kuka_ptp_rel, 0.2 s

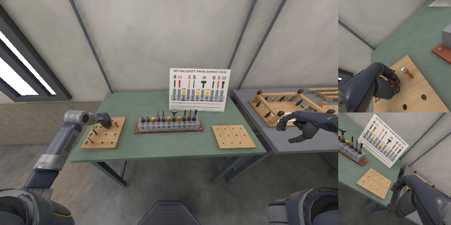R joints 101 71 -51 111 83 -95 1, 348 -443 258, 0 1 -100, 100 0 0, 36, tips 15 21 125, 24 72 126, 7 72 125, -10 40 66, -21 40 59. L joints 68 51 -70 83 44 -64 6, 554 385 41, 0 0 -100, -100 -4 0, 3, tips 15 -37 125, 24 -54 126, 6 -54 126, -10 -40 66, -21 -39 60. Torso joints 613. Base. Head 0 46. Camera 113 -1 615, 70 0 -72, 0 -100 0

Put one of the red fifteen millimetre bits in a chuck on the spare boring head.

R: GRIP(35.8)
L: PTP_REL {A1 -0.03, A2 0.00, A3 0.01, A4 -0.07, A5 0.01, A6 0.04, A7 -0.03}
L: GRIP(0.0)
L: SET_thumb({thumb_x 0.4, thumb_y -0.2, thumb_z 0.0})
L: SET_ring({ring_x 0.1, ring_y 0.1, ring_z -1.8})
L: SET_little({little_x -0.5, little_y -0.1, little_z -1.4})
